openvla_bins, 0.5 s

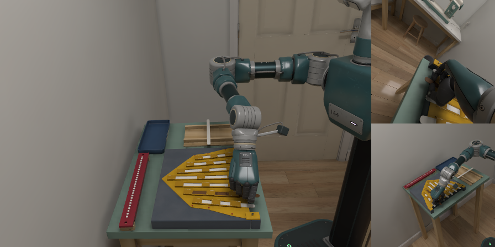R 177 206 810, 7 87 49, -15 50 -85, 1, tips 17 34 107, 19 56 108, 7 44 65, -10 41 57, -22 41 52. Base. Camera 1472, -7 -87 -49

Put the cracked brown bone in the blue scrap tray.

189 128 117 128 129 128 0 128 128 128 128 128 128 128 129 126 128 128 128 128 128 127 128 128 128
